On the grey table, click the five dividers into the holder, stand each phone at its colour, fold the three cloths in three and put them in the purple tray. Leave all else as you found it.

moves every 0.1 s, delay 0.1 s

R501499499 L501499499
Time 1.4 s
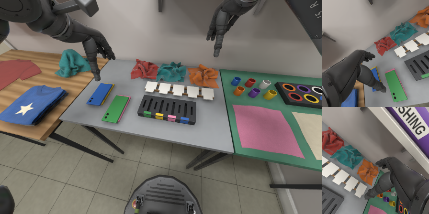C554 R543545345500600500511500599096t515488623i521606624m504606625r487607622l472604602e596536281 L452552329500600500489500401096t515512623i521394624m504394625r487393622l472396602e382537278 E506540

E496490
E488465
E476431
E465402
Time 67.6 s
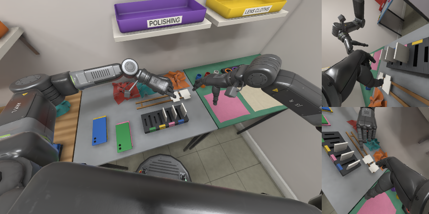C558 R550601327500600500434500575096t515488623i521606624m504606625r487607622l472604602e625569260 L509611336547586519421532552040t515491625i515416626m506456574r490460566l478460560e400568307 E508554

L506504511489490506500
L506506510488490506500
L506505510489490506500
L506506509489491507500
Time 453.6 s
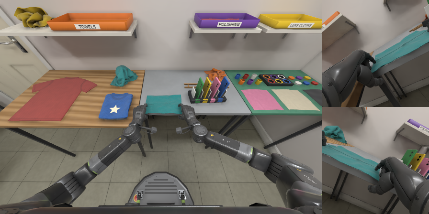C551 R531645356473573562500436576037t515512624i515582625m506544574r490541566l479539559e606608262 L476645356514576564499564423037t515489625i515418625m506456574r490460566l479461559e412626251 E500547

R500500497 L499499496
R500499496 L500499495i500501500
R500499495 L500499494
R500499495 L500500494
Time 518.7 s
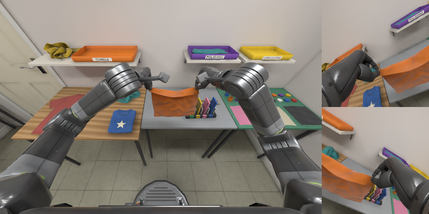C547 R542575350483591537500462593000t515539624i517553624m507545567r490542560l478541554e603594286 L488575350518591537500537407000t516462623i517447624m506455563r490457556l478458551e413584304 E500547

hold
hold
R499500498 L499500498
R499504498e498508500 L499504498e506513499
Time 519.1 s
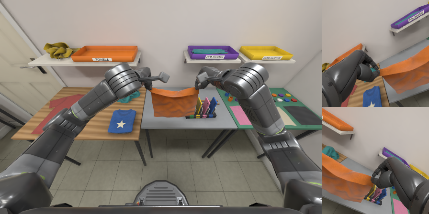C547 R542575350483591537500462593000t515539624i517553624m507545567r490542560l478541554e603594286 L488575350518591537500537407000t516462623i517447624m506455563r490457556l478458551e413584304 E500547

R500511499e496517501 L499511499e511527499
R500519499e495525502 L500519499e513535499
R500524499e496528501 L500524499e511538498
R499527499e496530499 L500528499e510540496
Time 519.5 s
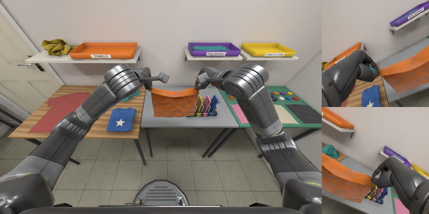C548 R542576349483591537500462593000t515539624i517553624m507545567r490542560l478541554e601596285 L488576349518591537500537407000t516462623i517447624m506455563r490457556l478458551e418591303 E500547

R499525500e496528500 L499525500e509535497
R499521500e497524502 L499521500e508529500
R500519499e498523504 L499519499e508528501
R500520499e497524504 L499521499e508530502
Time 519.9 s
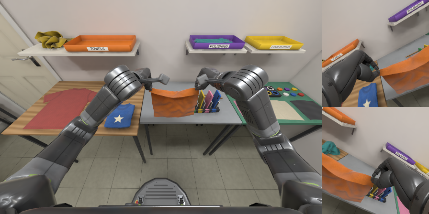C548 R542577348483591537500462593000t515539624i517553624m507545567r490542560l478541554e600598284 L488577348517591537500537407000t516462623i517447624m506455563r490457556l478458551e421595300 E500547

R499520499500500500500e497525504 L500521499e509530502
R499520499e497524505 L500520499e509529502
R499520498e497524505 L500519498e510529502
R499519498e497524506 L499519498e512530502
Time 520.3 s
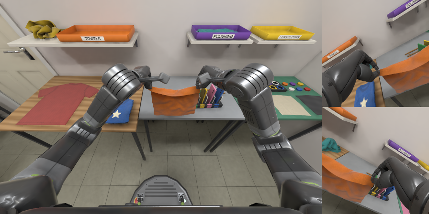C550 R542576345483591537500462593000t515539624i517553624m507545567r490542560l478541554e599599282 L488576345518591537500537407000t516462623i517447624m506455563r490457556l478458551e425598298 E500547

R499514499e496522509 L499515499e514528505
R499506499e495515510 L500507498e515521505
Re496507505 Le511510502
R500498498 L499498498
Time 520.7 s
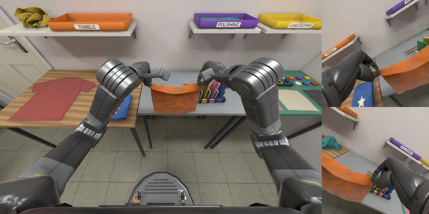C551 R541573341483591537500462593000t515539624i517553624m507545567r490542560l478541554e597598283 L488573341518591537500537407000t516462623i517447624m506455563r490457556l478458551e431600296 E500547

hold
hold
hold
hold
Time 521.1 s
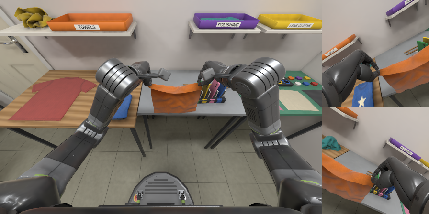C551 R542573342483591537500462593000t515539624i517553624m507545567r490542560l478541554e597598283 L488573341518591537500537407000t516462623i517447624m506455563r490457556l478458551e431600296 E500547

hold
R495502498 L495502499499500500500
R490506498498500500500 L491506499498500500500e487500498
R485509499497500501500 L486509500497500500500e477499496
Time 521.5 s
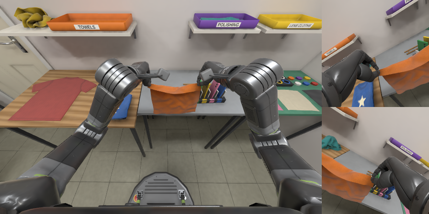C551 R540574341483591537500463593000t515539624i517553624m507545567r490542560l478541554e597599283 L487574341517592536500536407000t516462623i517447624m506455563r490457556l478458551e430600296 E500547

R483511501496500501500 L482512501497500500500e477502493
R481513500496500501500 L480514501496501500500
R480515499495500502500 L479516501495501500500
R482517499495500502500 L481517501495500500500
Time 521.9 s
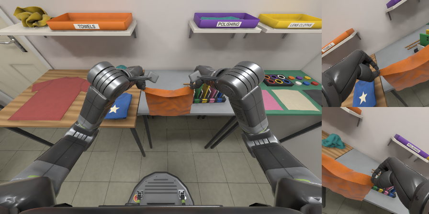C551 R533579341481593531501468595000t515539624i517553624m507545567r490542560l478541554e592600285 L480580342517594531499531405000t516462623i517447624m506455563r490457556l478458551e422601293 E500547

R485520500495500501500 L485520500494500500500
R489522501494500500500 L491523501494500500500
R494524501494500500500 L494525501494500500500
R496525501494500500500 L496526501494500500500
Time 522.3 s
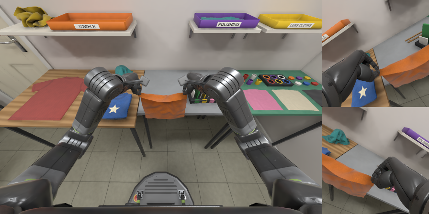C551 R528588342480595523501477597000t515539624i517553624m507545567r490542560l478541554e588604285 L474589343518596522499523403000t516462623i517447624m506455563r490457556l478458551e416605287 E500547

R497526501494500500500 L497526501494500500500
R497525501494500500500 L497526502494500500500
R497525502494500500500 L497524504494500500500
R497523506495500500500 L497523508495500500500
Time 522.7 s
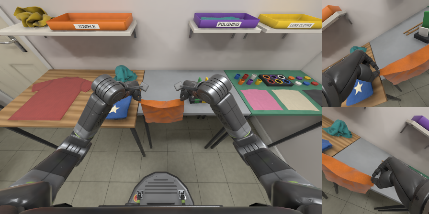C551 R526600342480597514501486599000t515539624i517553624m507545567r490542560l478541554e587608281 L473601343518598513499513401000t516462623i517447624m506455563r490457556l478458551e414610282 E500547

R499521511496500500500 L498521513496500500500
R500519515496500500500 L500519517496500500500
R500518518497500500500 L501517519497500500500
R500517519497500500500 L500516520497500500500
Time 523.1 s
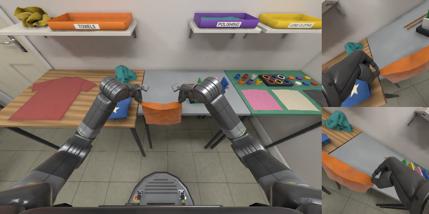C551 R526609348480598507501493600000t515539624i517553624m507545567r490542560l478541554e586610280 L472610350518598506499507400000t516462623i517447624m506455563r490457556l478458551e415611281 E500547

R500517519497500500500 L500517520497500500500
R500517519497500501500 L500517520498500500500
R500517519498500500500 L500516520498500500500
R500516520498500500500 L500515521498499500500
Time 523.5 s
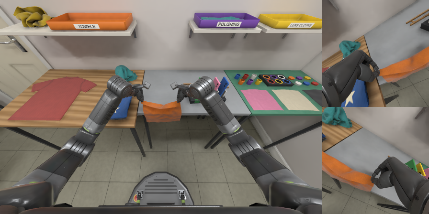C551 R526617356479598502501498600000t516539624i517553624m507545567r490542560l478541554e583610281 L472618358517598502499502400000t516462623i517447624m506455563r490457556l478458551e417611282 E500547

R500514521 L500513522
R500512523 L500511523500500500500
R501509524500500500500 L500509524500500500500
R500508524t500503499i500497499 L500508525
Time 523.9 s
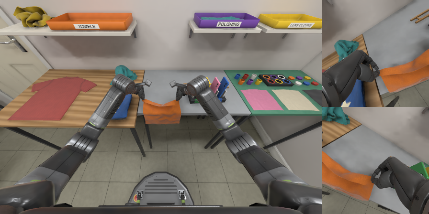C551 R526624366479598500501500600000t516539624i517553624m507545567r490542560l478541554e580609283 L472624368517598500499500400000t516462623i517447624m506455563r490457556l478458551e420609285 E500547

R500508524t500504499i501496499r500500499 L500508525
R500508524t500503499i500497499 L500507525
R500507524 L500506524
R500505524 L499505525
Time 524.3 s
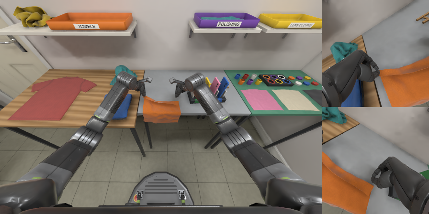C551 R526628377479598500500500600000t515540623i517552624m507545567r490542559l478541554e576606288 L472628379517598500499500400000t516462623i517447624m506455563r490457556l478458551e425606290 E500547

R500504524t500504499i500497499m500500499 L500504525
R500503523t500502501i500499501m499499508r500499507l500498506 L500503524
R500502521 L500502521
R500501516t500503501 L500501516
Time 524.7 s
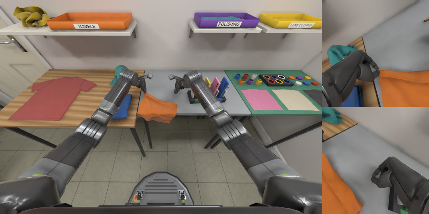C551 R526630387479598500500500600000t515540624i516553625m506543571r490541562l478539557e571601293 L472630390517598500499500400000t516462623i517447624m506455563r490457556l478458551e430600295 E500547

R500500511t500504499i500496499m500500501 L500500511
R501499506t500507498i501493498m500500498r500500498l501501498 L500499506
Rt501505498i501494498m500500497r500500497
Rm500500497l501500497
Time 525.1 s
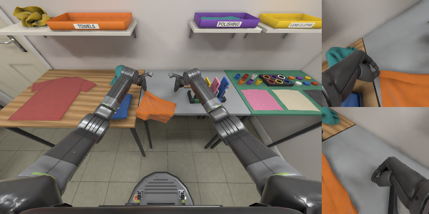C551 R526631392479598500500500600000t515541625i517552626m506543572r490541564l479540558e568598296 L473631395517598500499500400000t516462623i517447624m506455563r490457556l478458551e434596299 E500547

Rm500500497r500500497l500500498
Rm500500497l500500498
Rt500505498i501496499
Rr499501499
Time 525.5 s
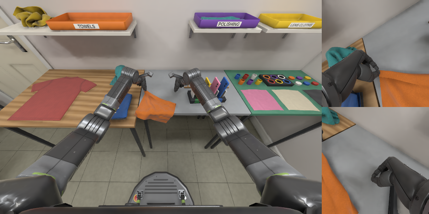C551 R526630392479598500501500600000t515541625i517552625m506544569r490541561l479540556e568598296 L473631395517598500499500400000t516462623i517447624m506455563r490457556l478458551e434597299 E500547

hold
hold
Rt500504499
hold
hold
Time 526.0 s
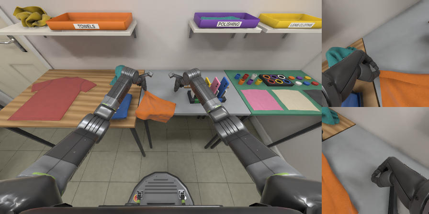C551 R526631392479598500501500600000t515541624i517552626m506543569r490541561l479540555e568598296 L473631395517598500499500400000t516462623i517447624m506455563r490457556l478458551e434597298 E500547

R499499496499500500500
R498499492
R497499488498500500500i501497499
R497499485498500500500
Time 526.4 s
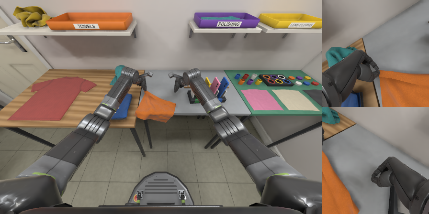C551 R526631390479598499501501600000t515540624i517552626m506543569r490541561l479540555e568599296 L473631395517598500499500400000t516462623i517447624m506455563r490457556l478458551e434597298 E500547

R497500482497500500500
R496500481497500500500
R495499481497500500500
R495499480497500500500
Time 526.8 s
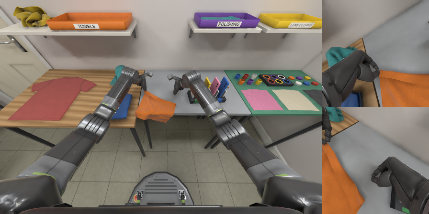C551 R524631384479598496501505600000t515541624i518552626m506543569r490541561l479540555e570602293 L473631395517598500499500400000t516462623i517447624m506455563r490457556l478458551e434597299 E500547

R495500480497500500500
R496501480497500500500
R496501481497500500500
R496503481
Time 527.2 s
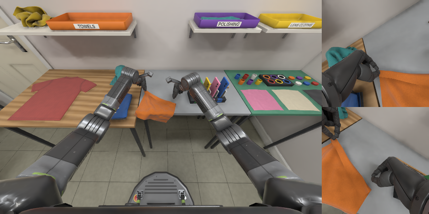C551 R522631374479597491501509600000t515541624i518552626m506543569r490541561l479540555e572606289 L473631395517598500499500400000t516462623i517447624m506455563r490457556l478458551e434597299 E500547

R495505483
R496507483
R497508487
R497510490t500503498
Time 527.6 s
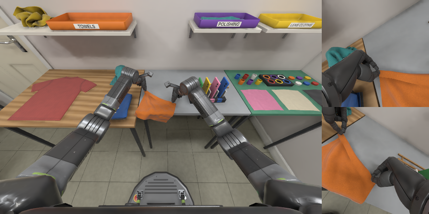C551 R520634367479597490501510599000t515541624i518552626m506543569r490541561l479540555e573610285 L473631395517598500499500400000t516462623i517447624m506455563r490457556l478458551e434597299 E500547

R498509494t501504498
R499507497t501508497i501492497
R500504499t501512496i501489495m500501498r500501498l500501498
Rm500500497r500501497
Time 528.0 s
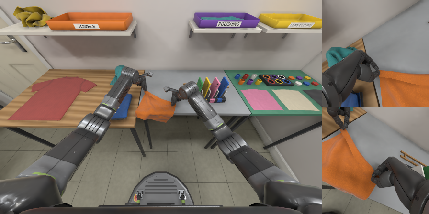C551 R520638365479597490501510599000t515541624i518551626m506543569r490541561l479540555e573612283 L473631395517598500499500400000t516462623i517447624m506455563r490457556l478458551e434597299 E500547

Ri501489496l501501498
Rt502512496m500500497r500501497l500501498
Rl500501498
R500499499m500501498
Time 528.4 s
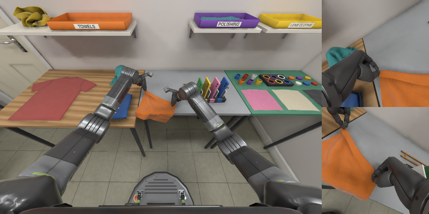C551 R520638365479597490501510599000t514541624i517551625m506544565r490542558l479541553e573612283 L473631395517598500499500400000t516462623i517447624m506455563r490457556l478458551e434597299 E500547

Rt502512496
Rm500501499
hold
R501499500
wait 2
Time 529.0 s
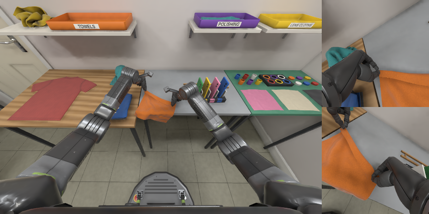C551 R520638366479597490501510599000t514541624i517551625m506545563r490543556l478542551e573612283 L473631395517598500499500400000t516462623i517447624m506455563r490457556l478458551e434597299 E500547

hold
R500500499
hold
R500500501
R501500503
R502500506
R503500509
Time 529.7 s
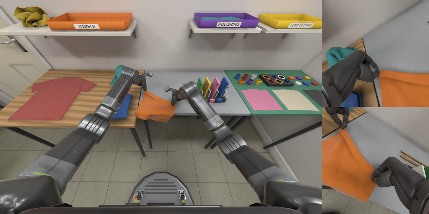C551 R520638367479597490501510599000t514541624i517550625m506545563r490543556l478542551e573611284 L473631395517598500499500400000t516462623i517447624m506455563r490457556l478458551e434597299 E500547

R504500511
R504500512
R504500512
R505500512
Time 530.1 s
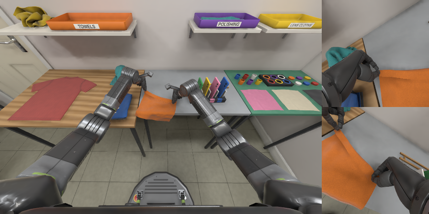C551 R521638372479597490501510599000t514541624i517550625m506545563r490543556l478542551e572609286 L473631395517598500499500400000t516462623i517447624m506455563r490457556l478458551e434596299 E500547

R504500508
hold
hold
hold
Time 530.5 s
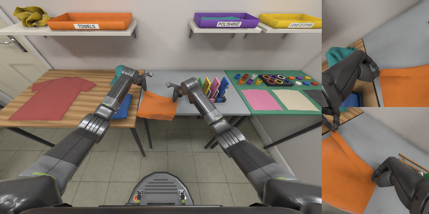C551 R523638375479597490501510599000t514541624i517550625m506545563r490543556l478542551e571608288 L473631395517598500499500400000t516462623i517447624m506455563r490457556l478458551e434597299 E500547

hold
hold
hold
hold
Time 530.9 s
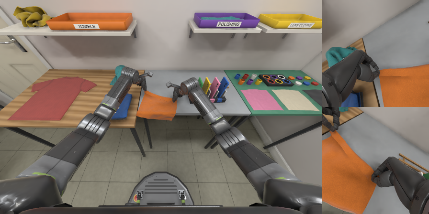C551 R523638375479597490501510599000t514541624i517550625m506545563r490543556l478542551e571608288 L473631395517598500499500400000t516462623i517447624m506455563r490457556l478458551e434597299 E500547

R501500502
R503500506
R504500509 L501499500
R504500510 L502499500
R504500511 L502499499
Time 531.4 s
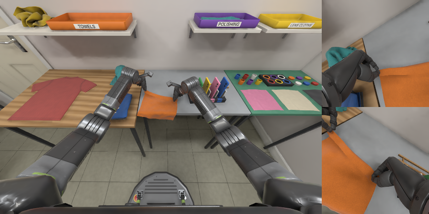C551 R524638377479597490501510599000t514541624i517550625m506545563r490543556l478542551e570606290 L473631395517598500499500400000t516462623i517447624m506455563r490457556l478458551e434596299 E500547

R504500511 L502499499
R505500512 L502499499
R505500512 L502498499
R505500512
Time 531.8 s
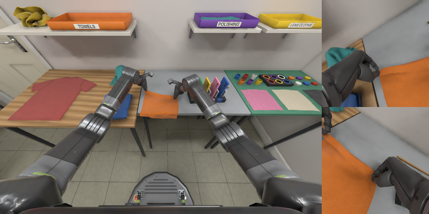C551 R525638382479597490501510599000t514541624i517550625m506545563r490543556l478542551e569603292 L474631395517598500499500400000t516462623i517447624m506455563r490457556l478458551e434596299 E500547

R504500511 L501498499
R503500510 L501499499
R502500508 L501499499
hold
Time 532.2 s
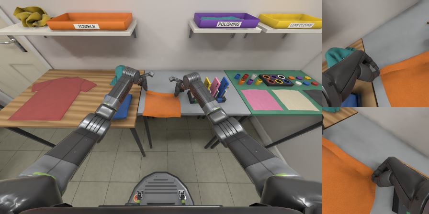C551 R527638387479597490501511599000t514541624i517550625m506545563r490543556l478542551e567600295 L474630395517598500499500400000t516462623i517447624m506455563r490457556l478458551e435596299 E500547

R501500501
hold
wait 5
L500501498t500493498i501507498
L500502497t500500499i500499499m500500502r500502502l500500501
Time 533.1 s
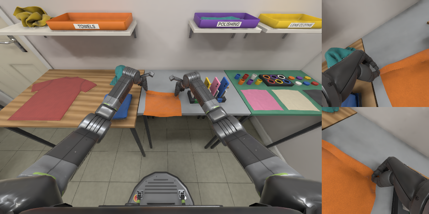C551 R527638389479597490501510599000t514541624i517550625m506545563r490543556l478542551e566599296 L474631395517598500499500400000t516462623i517447624m506455563r490457556l478458551e435597299 E500547

L500502497t500509501i499489501m500501507r500501504l501502505
Lt499513501i498484501r500502508
R500498499 Lt499512501r500501505
R500496499 L500497499m500500502r500500502l500500502
